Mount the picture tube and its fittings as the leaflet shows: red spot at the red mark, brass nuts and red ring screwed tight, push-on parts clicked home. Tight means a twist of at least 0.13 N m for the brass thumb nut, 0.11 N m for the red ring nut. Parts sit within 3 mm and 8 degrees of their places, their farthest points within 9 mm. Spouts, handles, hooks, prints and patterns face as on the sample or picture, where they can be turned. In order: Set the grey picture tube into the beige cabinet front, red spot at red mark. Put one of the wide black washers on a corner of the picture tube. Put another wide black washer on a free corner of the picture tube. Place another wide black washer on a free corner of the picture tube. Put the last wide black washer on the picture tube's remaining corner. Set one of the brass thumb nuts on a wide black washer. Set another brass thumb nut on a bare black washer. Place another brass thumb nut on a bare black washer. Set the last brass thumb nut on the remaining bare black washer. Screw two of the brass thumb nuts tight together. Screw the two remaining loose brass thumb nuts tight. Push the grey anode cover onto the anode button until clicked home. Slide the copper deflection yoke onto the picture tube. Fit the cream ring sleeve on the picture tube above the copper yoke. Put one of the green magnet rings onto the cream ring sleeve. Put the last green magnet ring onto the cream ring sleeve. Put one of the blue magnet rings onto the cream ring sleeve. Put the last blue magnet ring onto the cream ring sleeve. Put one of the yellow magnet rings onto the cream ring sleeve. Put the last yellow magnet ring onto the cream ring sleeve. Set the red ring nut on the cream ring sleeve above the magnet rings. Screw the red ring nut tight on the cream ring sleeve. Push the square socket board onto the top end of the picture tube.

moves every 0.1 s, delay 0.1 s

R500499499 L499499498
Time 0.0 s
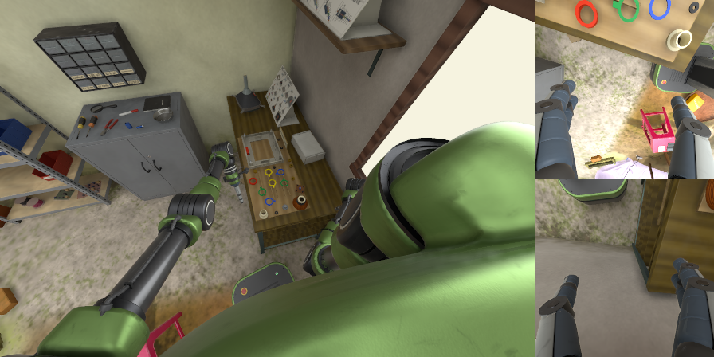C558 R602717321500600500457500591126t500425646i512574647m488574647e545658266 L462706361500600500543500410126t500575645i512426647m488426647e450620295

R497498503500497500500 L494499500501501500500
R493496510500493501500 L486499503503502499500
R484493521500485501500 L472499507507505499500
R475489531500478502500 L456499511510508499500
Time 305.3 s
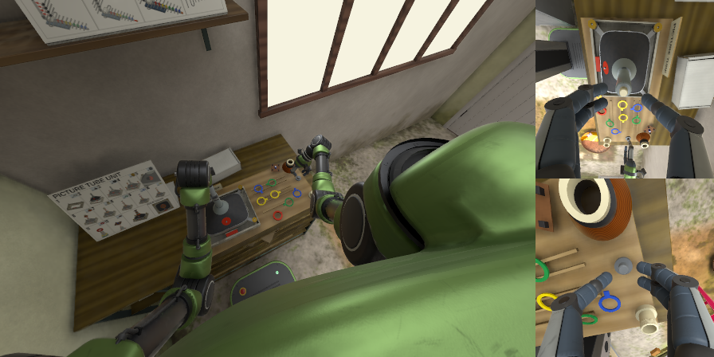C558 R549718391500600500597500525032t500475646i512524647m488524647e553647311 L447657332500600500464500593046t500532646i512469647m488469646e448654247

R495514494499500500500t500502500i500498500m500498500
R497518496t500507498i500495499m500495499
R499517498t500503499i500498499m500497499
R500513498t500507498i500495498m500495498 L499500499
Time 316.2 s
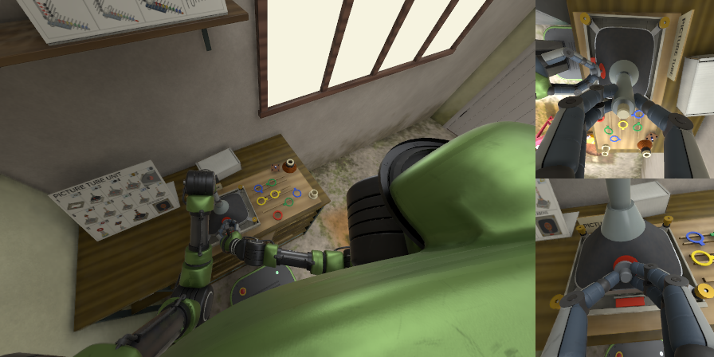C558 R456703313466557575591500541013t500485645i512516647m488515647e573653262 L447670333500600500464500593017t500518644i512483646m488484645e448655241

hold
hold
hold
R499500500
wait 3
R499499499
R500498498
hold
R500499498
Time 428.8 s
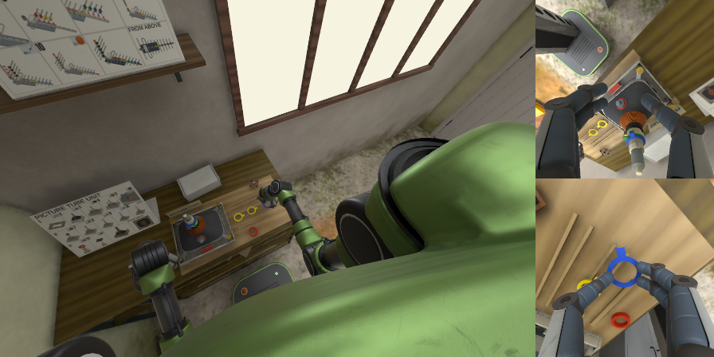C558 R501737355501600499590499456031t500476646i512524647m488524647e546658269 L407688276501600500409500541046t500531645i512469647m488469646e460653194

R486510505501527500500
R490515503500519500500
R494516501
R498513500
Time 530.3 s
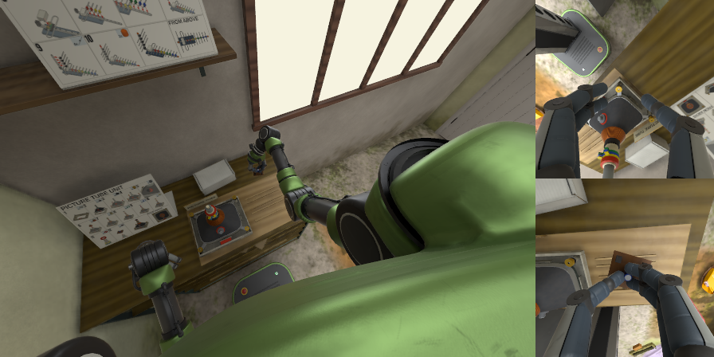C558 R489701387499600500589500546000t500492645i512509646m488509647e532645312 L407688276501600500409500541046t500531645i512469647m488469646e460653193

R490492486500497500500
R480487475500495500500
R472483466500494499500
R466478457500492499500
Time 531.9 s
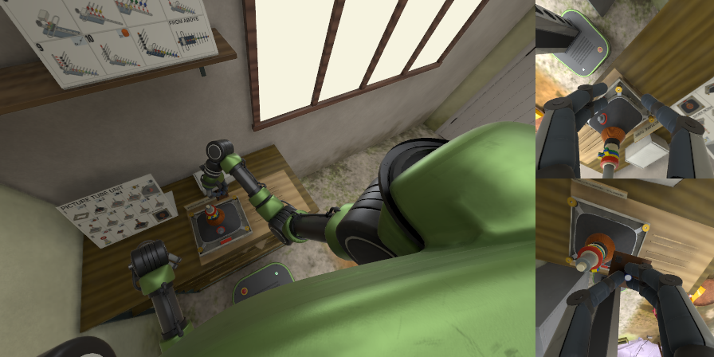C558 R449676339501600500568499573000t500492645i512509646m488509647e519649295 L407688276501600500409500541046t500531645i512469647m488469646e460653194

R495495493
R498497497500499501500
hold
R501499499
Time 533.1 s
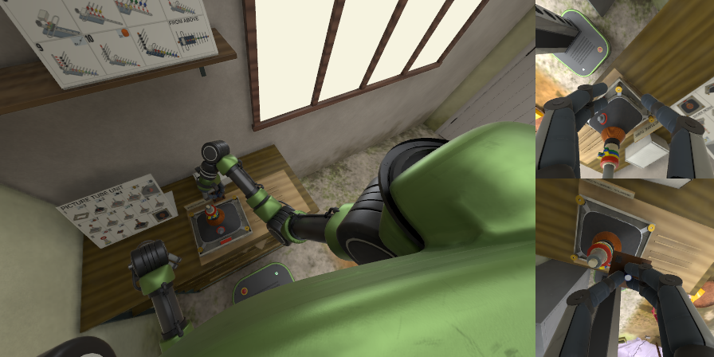C558 R447675337500600500566500575000t500492645i512509646m488509647e518649295 L407688276501600500409500541046t500531645i512469647m488469646e460653194

R501499499
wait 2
R494499493500501500500
R487499487
R477499479500502500500
R471500475500503500500
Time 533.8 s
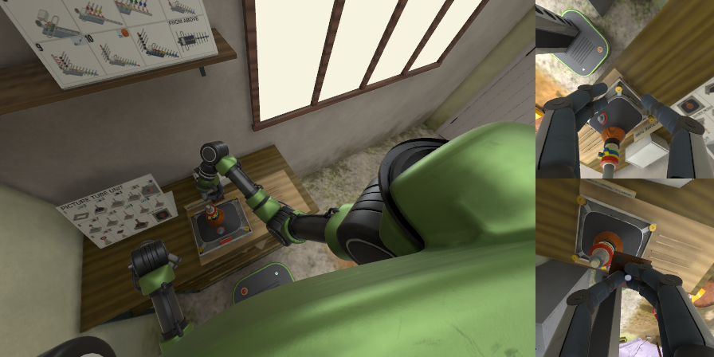C558 R446675335500600500567500575000t500492645i512509646m488509647e517649294 L407688276501600500409500541046t500531645i512469647m488469646e460653193

R473503476500503500500
R479507481
R488510488
R495510494500501501500
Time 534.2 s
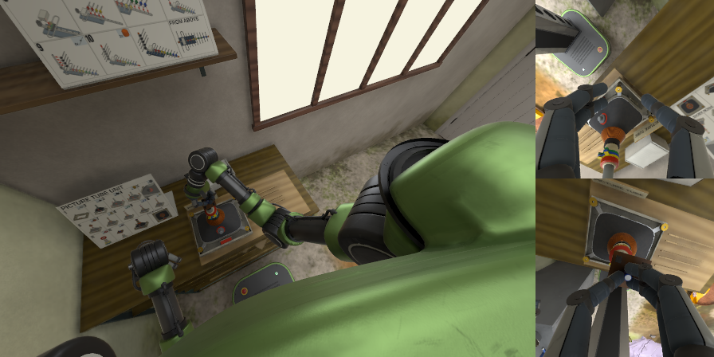C558 R437676328501600500569500572000t500492645i512509646m488509647e514648292 L407688276501600500409500541046t500531645i512469647m488469646e460653194

hold
R501504499
hold
hold
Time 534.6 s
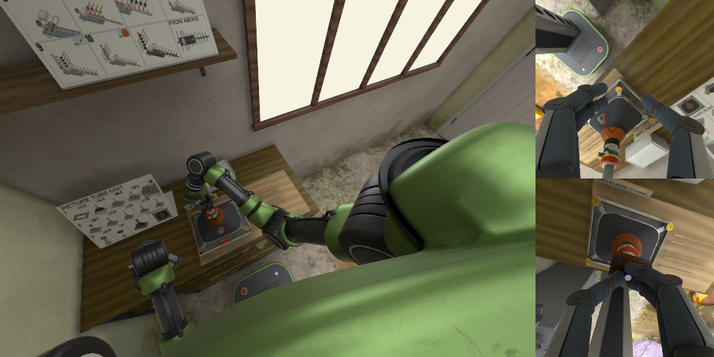C558 R435679327500600500569500572000t500492645i512509646m488509647e514649291 L407688276501600500409500541046t500531645i512469647m488469646e460653194

hold
hold
hold
R501502499
R501506499
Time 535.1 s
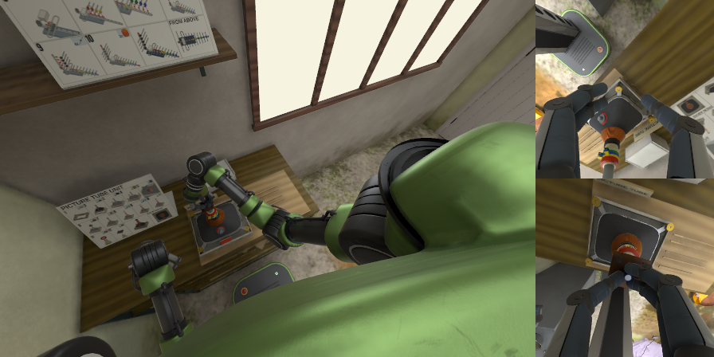C558 R435679327500600500569500572000t500492645i512509646m488509647e514649291 L407688276501600500409500541046t500531645i512469647m488469646e460653194

R502508499
R501509500
R501510500
R501513499
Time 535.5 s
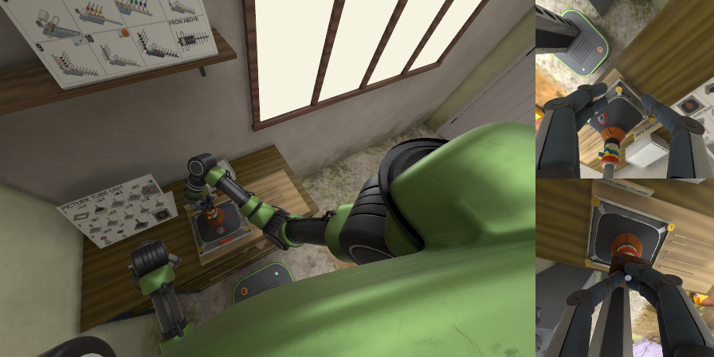C558 R435681328500600500569500572000t500492645i512508646m488509646e514649291 L407688276501600500409500541046t500531645i512469647m488469646e460653194

R501516500
R501518500
R501518500500500499500
hold
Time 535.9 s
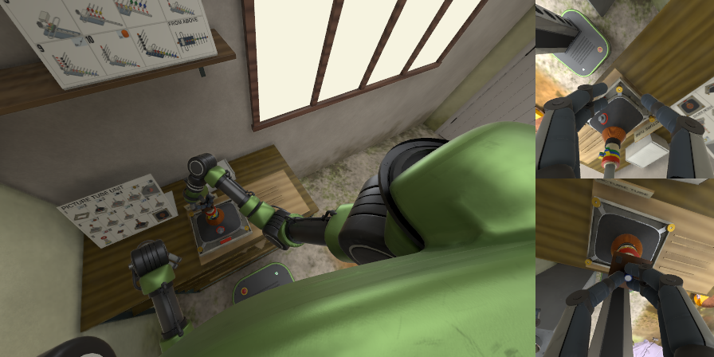C558 R434681328499600500569500572000t500492644i512509646m488509646e513649292 L406688277500600500409500541046t500531645i512469647m488469646e459653195

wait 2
R501515500t500505499i500496499m500495499
R501512500t500504500m500496500
R501509500i500497500m500497500
R501506500t500503500
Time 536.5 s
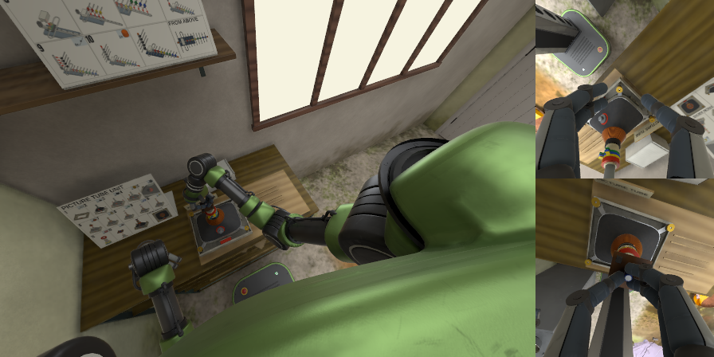C558 R434681328500600500569500572000t500492645i512509646m488509646e514649292 L407688277500600500409500541046t500531645i512469647m488469646e459653195

R502503500t500502500i500497500m500497500
R502500500
R501499500i500498500
R501497500
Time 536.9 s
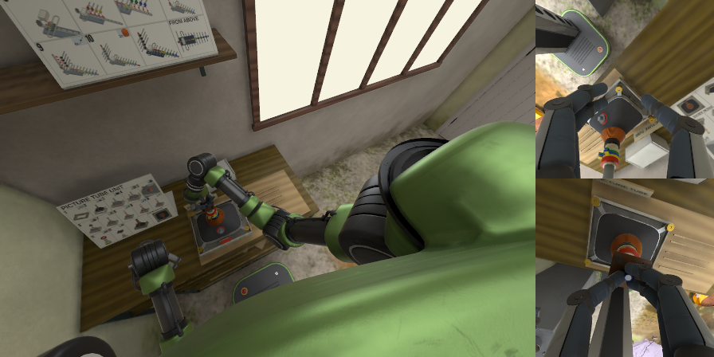C558 R435680328500600500569500572000t500492645i512509647m488509647e514649291 L407688276501600500409500541046t500531645i512469647m488469646e460653194

R501495499t500502499m500498499
R501494499
R501494499
hold
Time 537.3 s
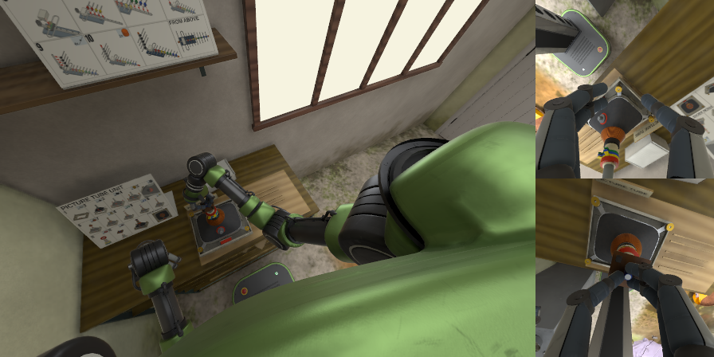C558 R436680327500600500569500572002t500491646i512509647m488510647e515649291 L407688276501600500409500541046t500531645i512469647m488469646e460653194

hold
hold
hold
hold
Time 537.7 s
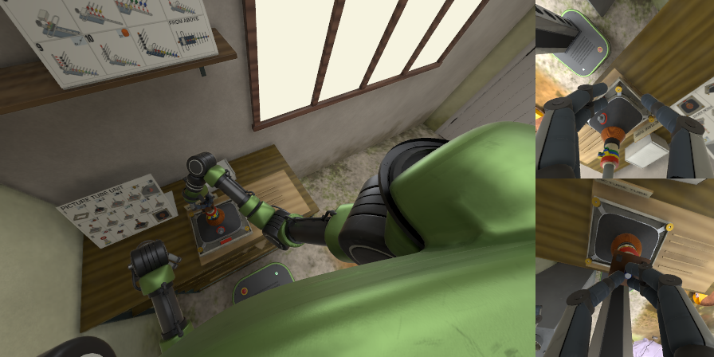C558 R435679327500600500569500572001t500491645i512509647m488510647e514649291 L407688276501600500409500541046t500531645i512469647m488469646e460653194

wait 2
Rt500501500i500499499m500498500
Rt500497500i500502499m500502500
Rt500493500i500506500m500505500
Rt500492500i500507500m500506500
Rm500505500
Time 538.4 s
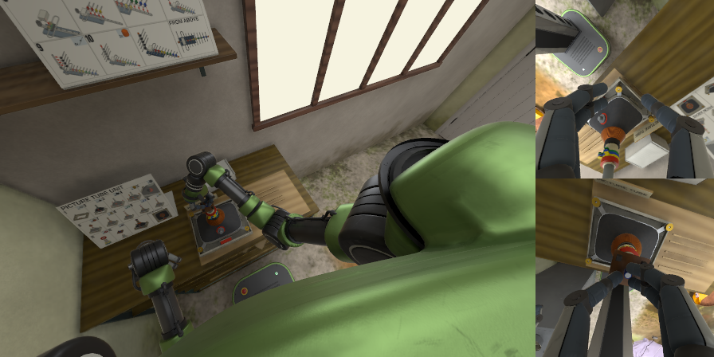C558 R435679327500600500569500572008t500487645i512512647m488512647e514649291 L407688276501600500409500541046t500531645i512469647m488469646e460653194

hold
hold
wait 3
R502491499 L506502493506498504500
R504482500 L511503486513496509500
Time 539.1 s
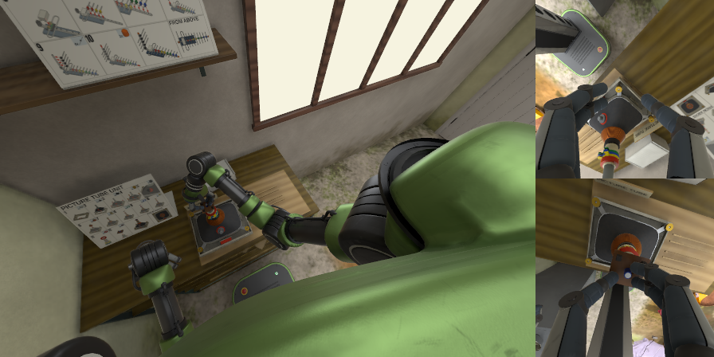C558 R435679327500600500569500572016t500483646i512516647m488516647e514649291 L407688276501600500409500541046t500531645i512469647m488469646e460653194

R515473501500504500500 L515504480518495512500
R529470502500508500500 L518504476519494513500
R547475503500513500500 L522505472516493510500
R559483506500516500500 L525506468513492506500
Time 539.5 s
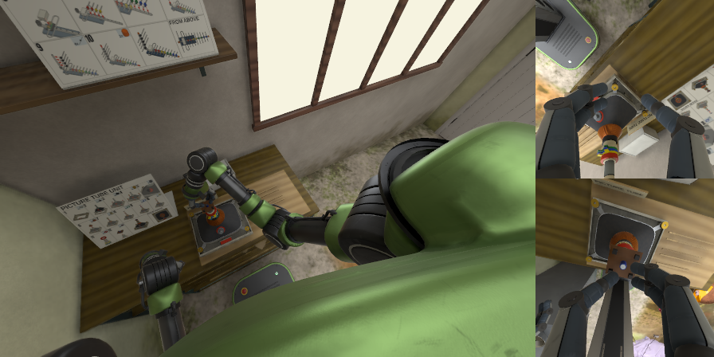C558 R441671328500600500573500568016t500483646i512516647m488516647e517650291 L411690271488598518408483534046t500532645i512469647m488469646e464642171

R567490508500519500500 L528508465509491502500
R569493508500521500500 L528508463506490500500
R567494507500521499500 L527508464504489499500
R564495506500521499500 L524507466503490498500
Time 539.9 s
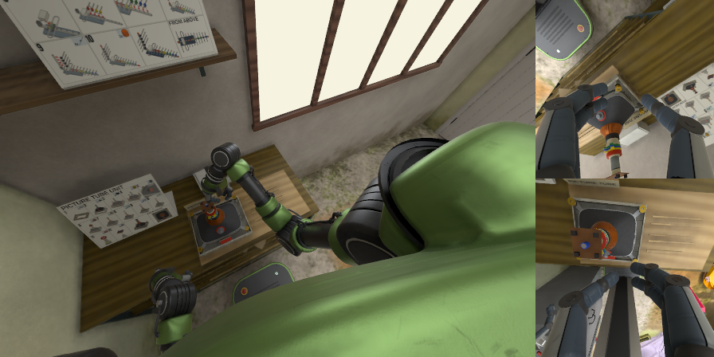C558 R461667331499600500586500552016t500483646i512516647m488516647e530655285 L419692260483595526405477523046t500532645i512469647m488469646e446631155

R563495507500522499500 L522508468501490497500
R564495507500523499500 L521508470500491496500
R567495508500524499500 L518509475497493496500
R569495508500526499500 L514511481494495495500
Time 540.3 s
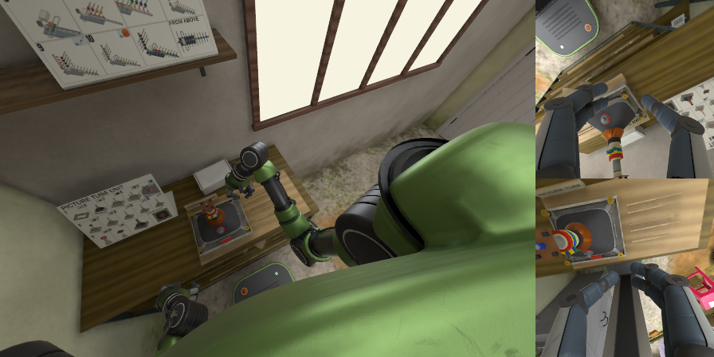C558 R481665333500600500596500529016t500483646i512516647m488516647e541657278 L427695250484595526403480512046t500531645i512469647m488469646e411626160

R569495508500527500500 L511513488490496493500
R569494507500528500500 L509513492487497491500
R565498505500527500500 L506513495485498490500
R559505504500525499500 L503512498485499490500
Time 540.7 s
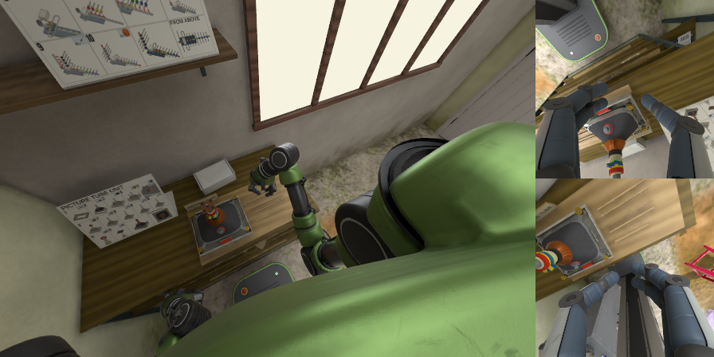C558 R503664335499600500600501500016t500483646i512516647m488516647e547658268 L430699245490598514401489509046t500532645i512469647m488469646e424628157

R546513504500520499500 L501511501488500491500
R529517504500513499500 L499508502492500494500
R514517503 L498505502495500496500
R504512502
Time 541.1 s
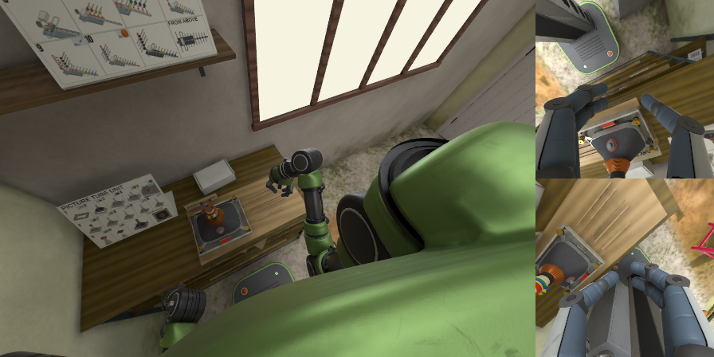C558 R516668336499600499598501479016t500483646i512516647m488516647e547657261 L429702245499600502400499510046t500532645i512469647m488469646e443633158

hold
R500503499 L500500499
hold
hold
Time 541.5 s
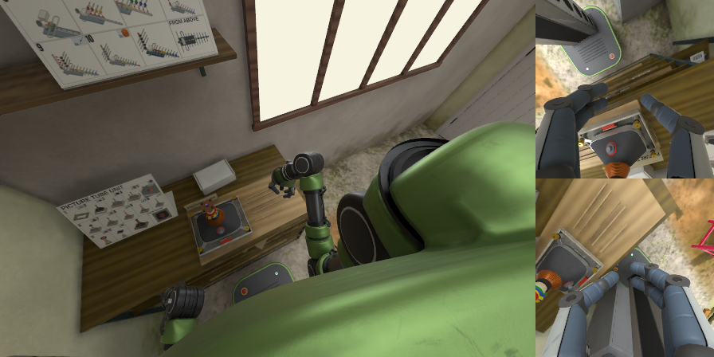C558 R517670337500600500598500478016t500483646i512516647m488516647e548657259 L430703245500600500400500510046t500532645i512469647m488469646e445634158

hold
hold
hold
hold
R500500500 L500500500
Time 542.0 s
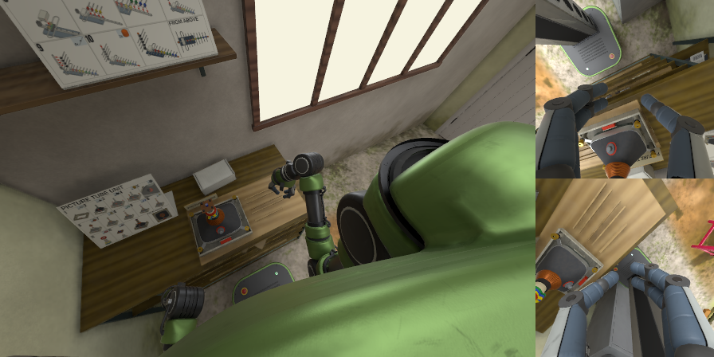C558 R517670336500600500598500478016t500483646i512516647m488516647e548657259 L430703245500600500400500510046t500532645i512469647m488469646e445634158

hold
hold
Rt500497500i500503500m500503500 Lt500505500i500497500m500496500
Rt500488500i500511500m500511500 Lt500513500i500488500m500488500
Rt500481500i500519500m500519500 L500500500t500520500i500480500m500480500
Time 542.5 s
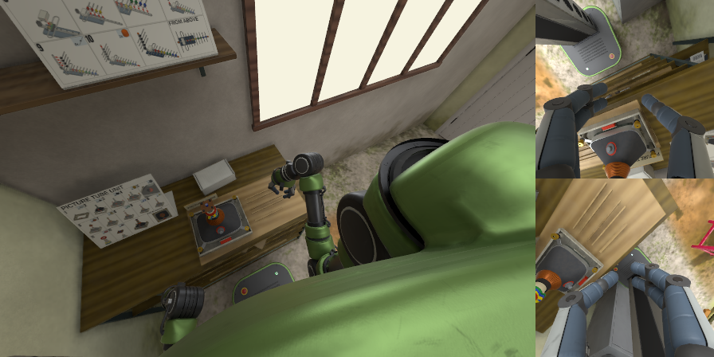C558 R517670337500600500598500478023t500479646i512519647m488519647e548657259 L429703245500600500400500510055t500536645i512465647m488465646e445634158

Rt500476500i500525500m500525500 Lt500525500i500475500m500475500
R500499500t500474500i500527500m500527500 Lt500523501i500473500m500473500
Rt500473500i500528500m500528500 Lt500523500i500479500m500479500
Rt500475500i500525500m500526500 Lt500515500i500485499m500486500
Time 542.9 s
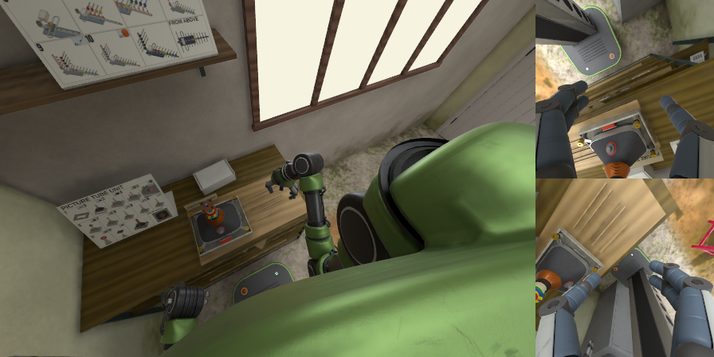C558 R517670337500600500598500478085t500448646i512550648m488550648e548657260 L429703245500600500400500510115t500566646i512434647m488434647e445634158

R500500500t500480500i500524499m500520500 Lt500509499m500492499
Rt500486500i500515499m500515499 Lt500503500m500496500
Rt500492499 Li500499500
Rt500496499
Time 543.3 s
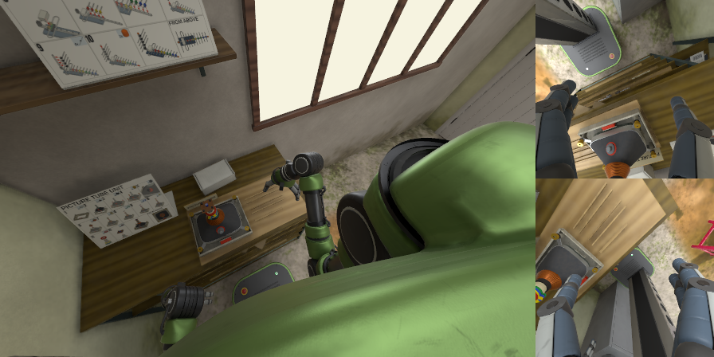C558 R517670337500600500598500478126t500427646i512573647m488572647e548657260 L429703245500600500400500510126t500575645i512426646m488426646e445634158

hold
hold
hold
hold
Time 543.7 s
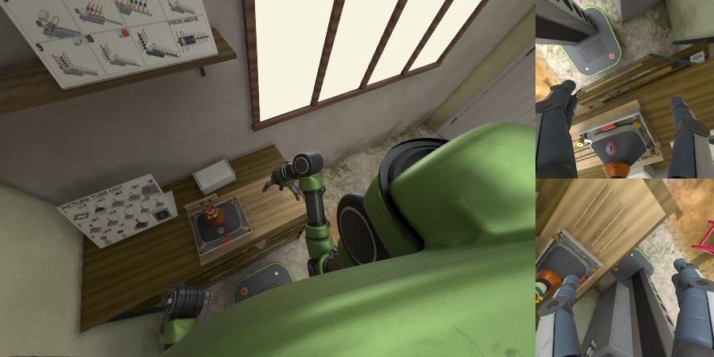C558 R517670337500600500598500478126t500425645i512574647m488574647e548657260 L429703245500600500400500510126t500575646i512426646m488426647e445634158

hold
hold
hold
hold
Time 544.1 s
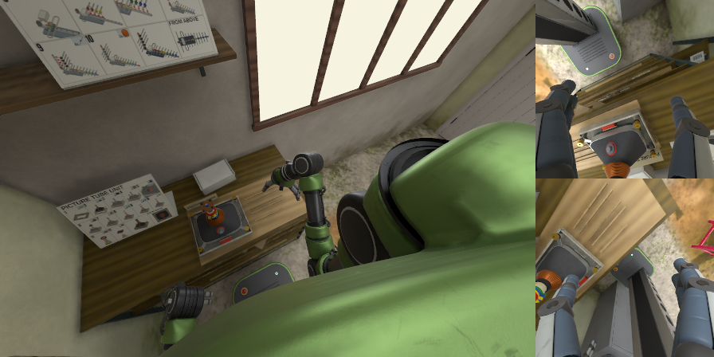C558 R517670337500600500598500478126t500425645i512574647m488574647e548657260 L429703245500600500400500510126t500575646i512426646m488426647e445634158

done
